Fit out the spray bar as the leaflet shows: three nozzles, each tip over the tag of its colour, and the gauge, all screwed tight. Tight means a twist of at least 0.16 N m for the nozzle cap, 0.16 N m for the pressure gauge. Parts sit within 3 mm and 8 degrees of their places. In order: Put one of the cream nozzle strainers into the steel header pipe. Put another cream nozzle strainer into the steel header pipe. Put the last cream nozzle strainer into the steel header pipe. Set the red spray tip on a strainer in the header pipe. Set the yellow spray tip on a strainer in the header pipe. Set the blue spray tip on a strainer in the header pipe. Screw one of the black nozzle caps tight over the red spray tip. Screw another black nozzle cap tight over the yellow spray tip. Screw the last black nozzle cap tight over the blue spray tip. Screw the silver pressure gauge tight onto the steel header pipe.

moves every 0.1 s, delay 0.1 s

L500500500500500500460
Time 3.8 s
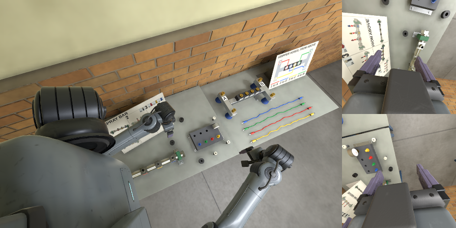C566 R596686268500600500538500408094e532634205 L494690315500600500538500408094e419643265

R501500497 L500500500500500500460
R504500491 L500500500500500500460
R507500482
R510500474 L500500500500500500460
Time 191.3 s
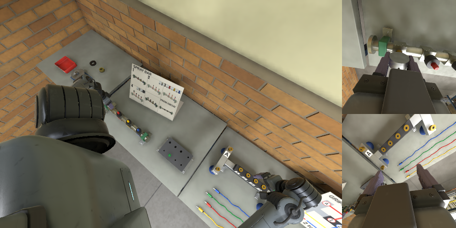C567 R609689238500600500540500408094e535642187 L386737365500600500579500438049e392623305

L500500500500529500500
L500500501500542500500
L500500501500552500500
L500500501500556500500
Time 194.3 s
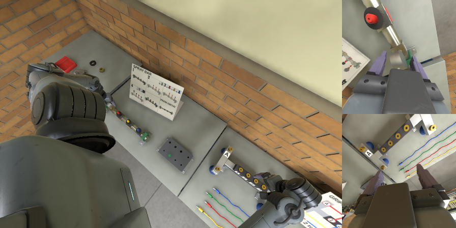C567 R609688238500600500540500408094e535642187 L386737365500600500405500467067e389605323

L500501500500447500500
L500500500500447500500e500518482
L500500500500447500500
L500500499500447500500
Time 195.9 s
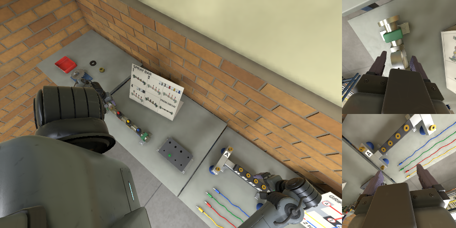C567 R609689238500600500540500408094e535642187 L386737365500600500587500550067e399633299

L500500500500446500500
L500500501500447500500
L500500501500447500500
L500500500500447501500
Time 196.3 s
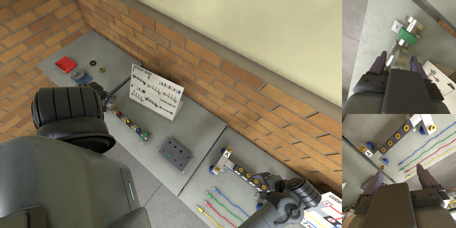C567 R609689238500600500540500408094e535642187 L386737365500600500521500598067e407640296

L500500500500447501500
L500500500500449500500
L500500500500458500500
L500501500500469501474
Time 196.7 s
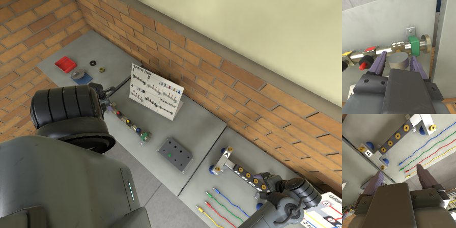C567 R609689238500600500540500408094e535642187 L386737365501600500443501582067e418646293

L500500501500483501500
hold
hold
hold
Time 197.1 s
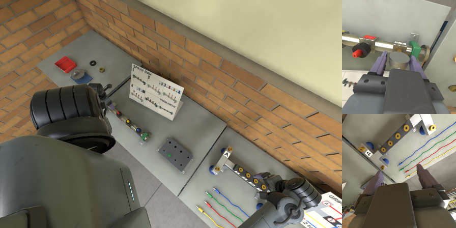C567 R609689238500600500540500408094e535642187 L386737365500600500421500562050e423647293

hold
hold
hold
L500501500500513500500
L500501500500527500500
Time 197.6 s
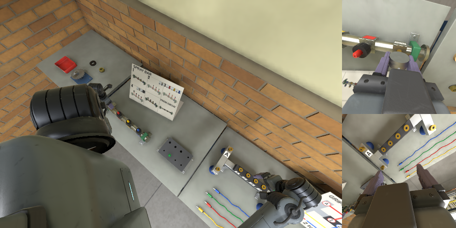C567 R609689238500600500540500408094e535642187 L386737365500600500427500568049e422647293

L500501500501540500500e480492501
L500501500501549500500
L499501500500553500500
L499501500500554501500
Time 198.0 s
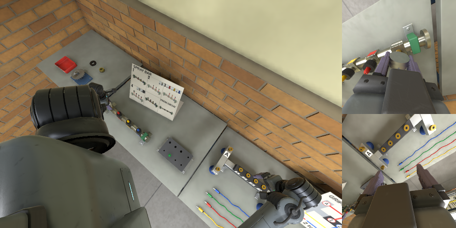C567 R609689238500600500540500408094e535642187 L386737365500600500477500597049e415644294

L499501501500555501500
L499501501500554500500
L499501501501554500500
L500501501501554500500
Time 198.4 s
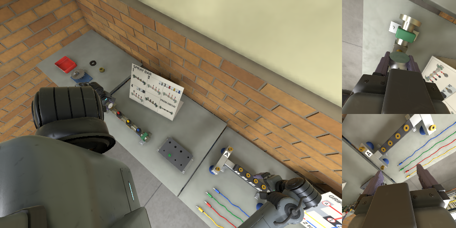C567 R609689238500600500540500408094e535642187 L386737365500600500565500576049e403636297

L500501502500554500500
L500501502500555500500
L500501502501554500500
L500501502501554500500
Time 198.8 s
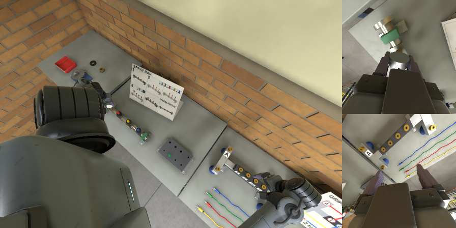C567 R609689238500600500540500408094e535642187 L386737364500600500599500513049e397631300

L500501502500554500500
L501501502500555500500
L501501502500555500500
L501501502500554500500
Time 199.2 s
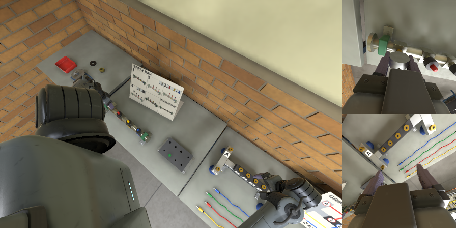C567 R609689238500600500540500408094e535642187 L385737365500600500570500428049e391622306

L501501501500554500500
L502501501500555500500
L502501501500555500500
L502501501500554500500
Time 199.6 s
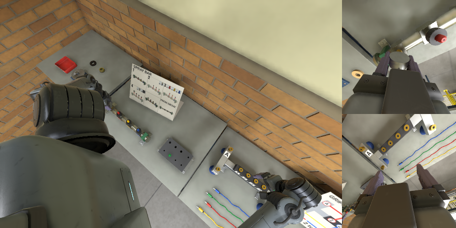C567 R609689238500600500540500408094e535642187 L385737365500600500504500400049e389617311

L502501501500554500500
L502501500500554500500
L502501500500553500500
L501501500500553500500
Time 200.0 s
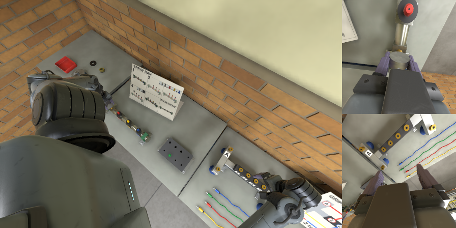C567 R609689238500600500540500408094e535642187 L385738365500600500428500430049e388610318

L501501500500554500500
L501501500500554500500e505489514
L501501499500553500500
L501501499500551500500
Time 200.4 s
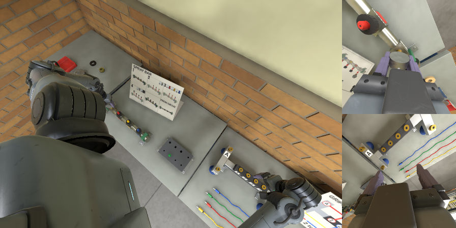C567 R609689238500600500540500408094e535642187 L386738365500600500400500506049e390604325

L500501499500543500500
L500501499500532500518
L500501500500517500500
hold
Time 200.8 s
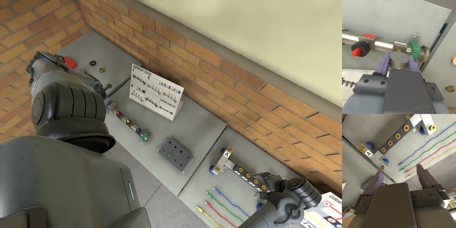C567 R609688238500600500540500408094e535642187 L386738365500600500420500560049e393600331

L500501500500500500500
L500500500
hold
hold
hold
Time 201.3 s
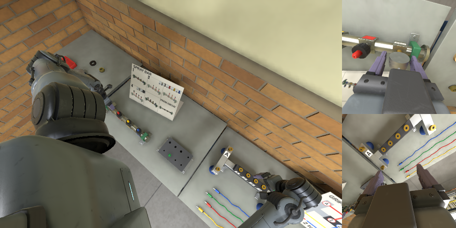C567 R609688238500600500540500408094e535642187 L386738365500600500421500562067e393600331

L500500500500487500500
L500500500500473500500
L499500499500460500500
L500500500500451500500e491511483
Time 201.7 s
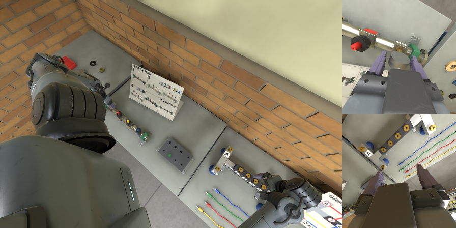C567 R609688238500600500540500408094e535642187 L386738365500600500407500537067e392600330

L500501500500448500500
L500501500500447500500
L500500500500446500500
L500500500500446500500
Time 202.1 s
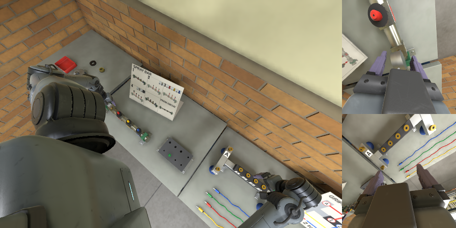C567 R609689238500600500540500408094e535642187 L386738365500600500409500458067e389606322

L500500499500447500500
L500500500500447500500
L500500500500447500500
L500501500500447500500
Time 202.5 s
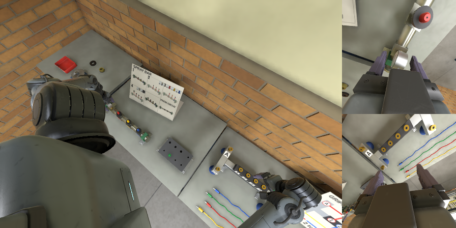C567 R609689238500600500540500408094e535642187 L386738365500600500471500404067e388612315

L500501500500447500500
L500500500500447500500e506518485
L500500500500447500500
L500501500500447500500
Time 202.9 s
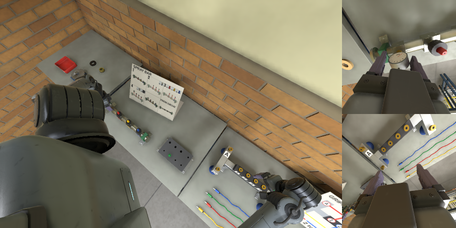C567 R609689238500600500540500408094e535642187 L386738365500600500559500419067e391621307

L500500501500446500500
L500500500500447500500
L500500500500447500500
L500500500500447500500
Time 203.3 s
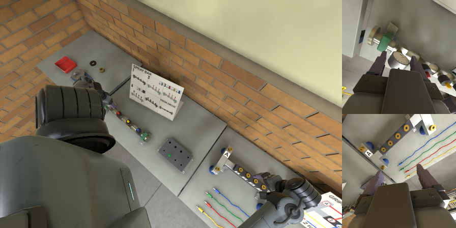C567 R609689238500600500540500408094e535642187 L386738365500600500598500479067e394626304

L500500500500447500500
L500501500500447500500
L501501500500447500500
L501500500500446500500
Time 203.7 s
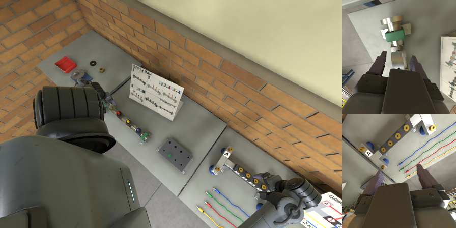C567 R609689238500600500540500408094e535642187 L386738365500600500581500559067e399633300

L500500500500447500500
L499500500500447501500e522517490
L500500500500447501500
L501501500501447500500
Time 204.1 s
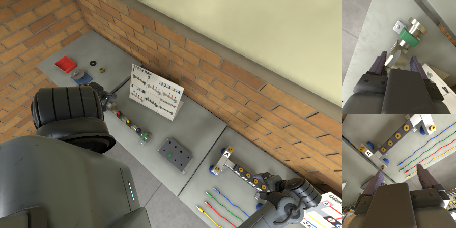C567 R609689238500600500540500408094e535642187 L386738365500600500511500599067e407640296

L500500501501447500500
L500500500500449500500
L500500501500457501500
L500500500500469501474
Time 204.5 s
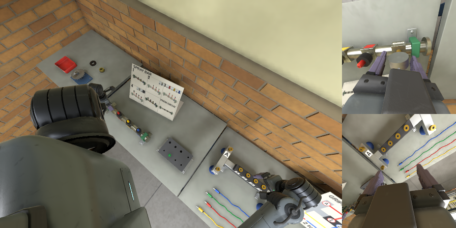C567 R609689238500600500540500408094e535642187 L386738365501600500431500572067e421647293

L500500500500484501500
L500500500500495500500
hold
hold
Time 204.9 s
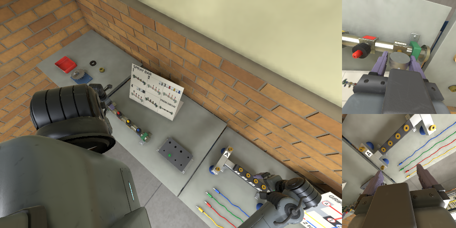C567 R609689238500600500540500408094e535642187 L386738365500600500421500561050e423648293

hold
hold
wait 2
L500500500500513500500e490497501
L500500500500527500500
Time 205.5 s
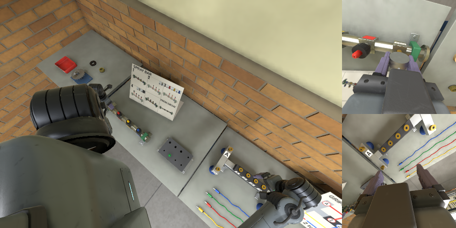C567 R609689238500600500540500408094e535642187 L386738365500600500423500564049e423648293

L500500500500540501500
L500500501500549501500
L500500501500553501500
L500500501500554501500
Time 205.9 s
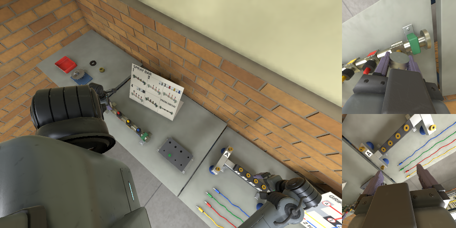C567 R609689238500600500540500408094e535642187 L386738365500600500478500597049e415644294

L500500501500554501500
L500500501500554500500
L500500501500553500500
L500500501501553500500
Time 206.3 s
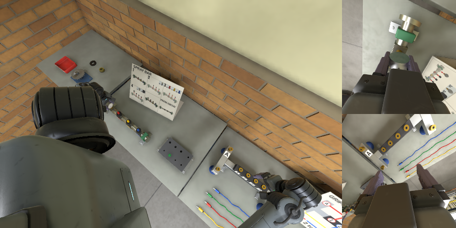C567 R609689238500600500540500408094e535642187 L386738365500600500557500582049e405638296

L500500501501554500500
L500500501500554500500
L500500501500553500500
L501500501501553500500
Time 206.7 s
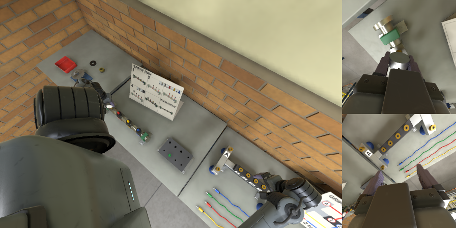C567 R609689238500600500540500408094e535642187 L385738365500600500600500503049e396629301

L501500501501554500500
L501500501500554500500
L501500501500553500500
L501500501500553500500
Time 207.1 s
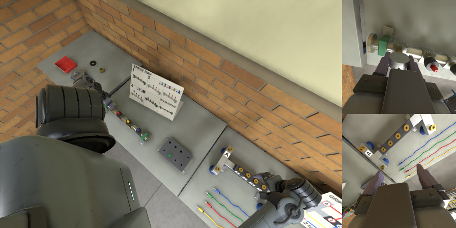C567 R609689238500600500540500408094e535642187 L385738365500600500576500435049e392624305

L501500501500554500500
L501500501500554500500
L501500501500553500500
L501500501500553500500
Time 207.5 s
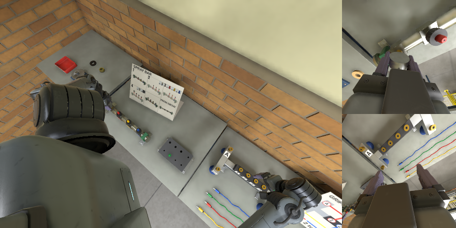C567 R609689238500600500540500408094e535642187 L385738365500600500493500400049e389615313

L501500501500553500500
L501500500500553500500
L501500500500554500500
L501500500500554500500
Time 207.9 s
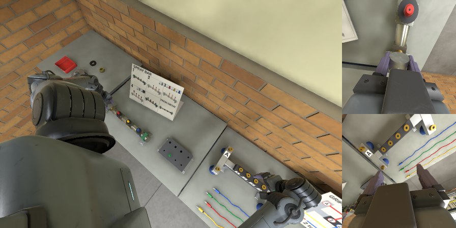C567 R609689238500600500540500408094e535642187 L385738365500600500428500430049e388610318

L501500500500553500500
L501501500500553500500
L501501500500553500500
L500501500500552500500e507492513
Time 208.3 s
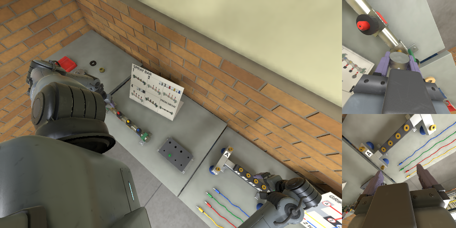C567 R609689238500600500540500408094e535642187 L386738365500600500400500506049e390604326

L500500500500543500500
L500500500500531500518
L500500500500517500500
hold
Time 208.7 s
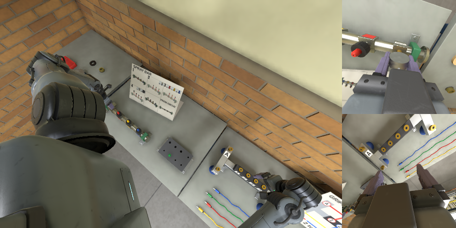C567 R609688238500600500540500408094e535642187 L386738365500600500421500561049e393600331

hold
hold
hold
hold
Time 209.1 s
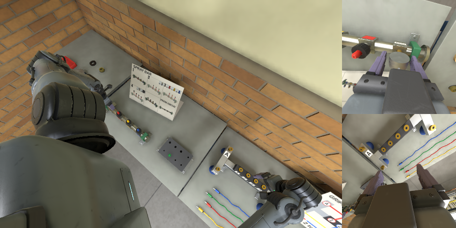C567 R609688238500600500540500408094e535642187 L386738365500600500421500561067e393600331

hold
L500500500500487500500
L500500500500473500500
L500501500500461500500
L500501500500451500500
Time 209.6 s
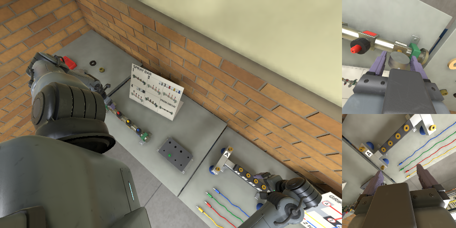C567 R609688238500600500540500408094e535642187 L386738365500600500410500544067e392601330

L500500500500447500500e492513482
L500500500500447500500
L500500499500447500500
L500500500500447500500
